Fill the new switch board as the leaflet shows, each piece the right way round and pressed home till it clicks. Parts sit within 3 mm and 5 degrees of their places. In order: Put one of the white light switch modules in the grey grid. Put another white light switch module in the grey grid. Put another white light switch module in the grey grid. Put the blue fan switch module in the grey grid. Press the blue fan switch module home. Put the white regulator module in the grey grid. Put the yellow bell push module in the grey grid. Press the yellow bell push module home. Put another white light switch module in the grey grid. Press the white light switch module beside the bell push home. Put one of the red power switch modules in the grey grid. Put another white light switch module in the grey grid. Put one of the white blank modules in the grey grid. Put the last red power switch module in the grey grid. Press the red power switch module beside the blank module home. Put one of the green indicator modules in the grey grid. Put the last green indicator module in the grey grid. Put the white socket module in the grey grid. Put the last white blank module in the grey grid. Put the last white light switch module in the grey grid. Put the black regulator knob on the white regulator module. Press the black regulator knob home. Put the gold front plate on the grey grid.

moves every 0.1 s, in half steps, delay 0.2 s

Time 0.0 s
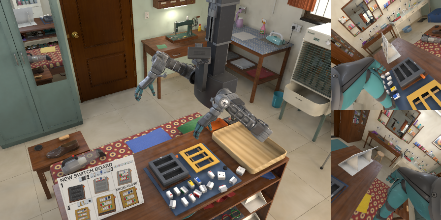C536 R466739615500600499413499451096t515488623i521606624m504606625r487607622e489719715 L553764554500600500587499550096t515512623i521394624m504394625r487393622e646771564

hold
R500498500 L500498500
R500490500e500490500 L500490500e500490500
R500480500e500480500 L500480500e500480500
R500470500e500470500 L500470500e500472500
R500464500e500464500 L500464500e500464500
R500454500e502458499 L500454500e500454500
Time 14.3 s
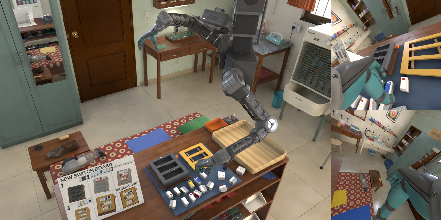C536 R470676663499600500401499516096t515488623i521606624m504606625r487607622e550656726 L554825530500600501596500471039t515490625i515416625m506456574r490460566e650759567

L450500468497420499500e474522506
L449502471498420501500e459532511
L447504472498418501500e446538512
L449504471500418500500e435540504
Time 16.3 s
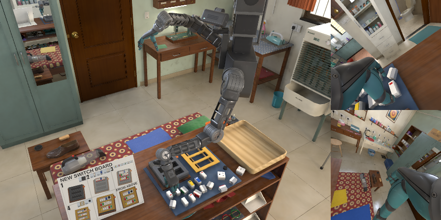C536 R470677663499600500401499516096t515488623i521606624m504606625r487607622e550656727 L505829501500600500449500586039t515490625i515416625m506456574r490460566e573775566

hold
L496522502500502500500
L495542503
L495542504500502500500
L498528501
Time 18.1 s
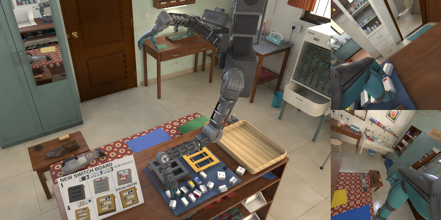C536 R470676663499600500401499516096t515488623i521606624m504606625r487607622e550656727 L504837501500600500450500587026t515482624i515426625m506456574r490460566e571774567

L500474500500506500500m500500497r500500497
L498450505500516500500m500500497r500500497
L494440516500540500500t502480496m500500497r500500497
L489442527500562500500
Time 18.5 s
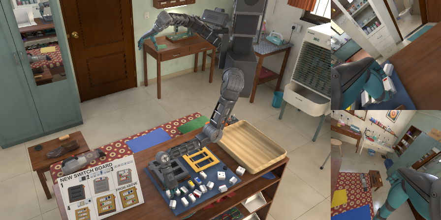C536 R470676663499600500401499516096t515488623i521606624m504606625r487607622e550656727 L504835502500600500451500587024t515481624i516426625m506456570r490460561e572775567

L486450535500576500500i501521495m500500497r500499497e581512484
L483458539501580502500e581506475
L482466542501582502500m500500497e574498469
L481474544501582502500i503520495r499499499e566492467
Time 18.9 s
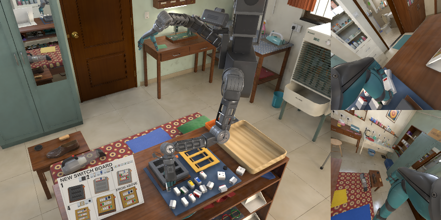C536 R470676663499600500401499516096t515488623i521606624m504606625r487607622e550656727 L502823507500600500489500599025t515481624i516427625m506456566r490459558e585778565

L480478543500580500500e558484459
L479482541501580502500e552478451
L479484541501582502500
L482488542501582502500
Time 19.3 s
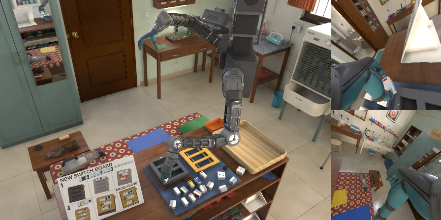C536 R470676663499600500401499516096t515488623i521606624m504606625r487607622e550656726 L498817517500600500547500588025t515481624i515427625m506456564r490458556e599776558

L480490543501582502500
L478492543503580501500
L478494543503580501500
L478496543501580502500
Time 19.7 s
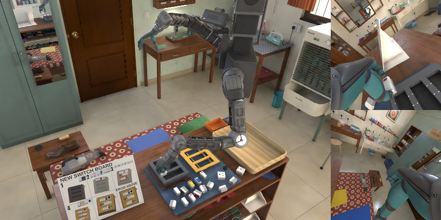C536 R470677663499600500401499516096t515488623i521606624m504606625r487607622e550656727 L494815526500600499589500546025t515481624i515427625m506456563r489458556e606769546

L478498543501582502500
L478498546502582499500
L474500548502580499500
L474504552503580501500
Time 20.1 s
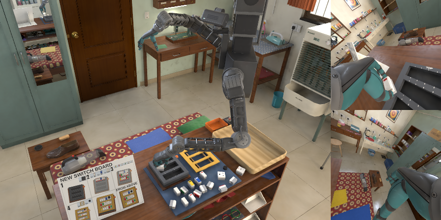C536 R470677663499600500401499516096t515488623i521606624m504606625r487607622e550656727 L490815536500600499599500488025t515481624i516427625m506456563r489458556e603758532

L475508554503578501500
L475512554501574502500
L478514546501560502500
L484514536500542500500
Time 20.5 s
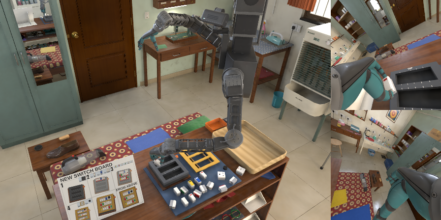C536 R470677663499600500401499516096t515488623i521606624m504606625r487607622e550656726 L485816549500600500572500430025t515481624i515427625m506456563r489458556e586753528

L493508519500522500500
L498502505
hold
L500500500
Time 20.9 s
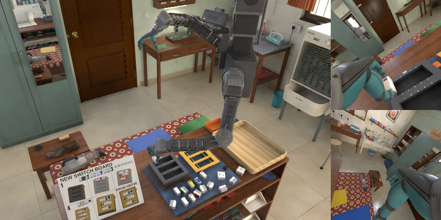C536 R470676663499600500401499516096t515488623i521606624m504606625r487607622e550656726 L482818555500600500551500414025t515481624i515427625m506456563r489458556e579754530

hold
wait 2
L503514507491500495500
L507528514481500492500
L504530514483500492500
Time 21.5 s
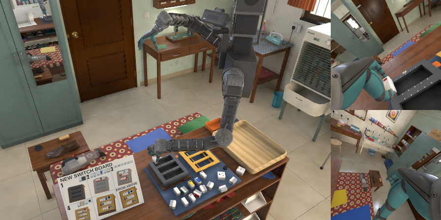C536 R470676663499600500401499516096t515488623i521606624m504606625r487607622e550656726 L482818555500600500551500414025t515481624i515427625m506456563r489458556e579754530

L503524505491500495500
L499516503
L498510505
L498508501506500504500
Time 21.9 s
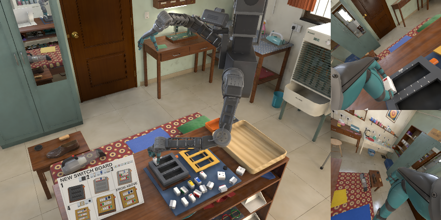C536 R470676663499600500401499516096t515488623i521606624m504606625r487607622e550656726 L483824557505599490551489415025t515481624i515427625m506456563r489458556e577755531

L501508493510500506500
L503512492512500507500
L504512494510500506500
L505510496506498504500
